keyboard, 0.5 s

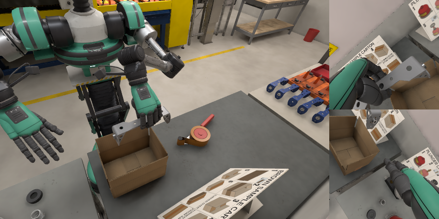R -366 472 328, -17 98 12, 79 21 -57, 29, tips 55 104 74, 27 143 97, 4 153 102, -18 147 95, -39 122 86. L -46 450 382, 0 100 1, -49 -1 87, 7, tips 15 -33 124, 21 -57 125, 4 -53 124, -13 -54 121, -28 -64 109. Base. Camera 796, 5 70 71, 100 -7 0

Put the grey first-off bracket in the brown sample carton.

R> x1 L> a34 f104 s7 e1 x7
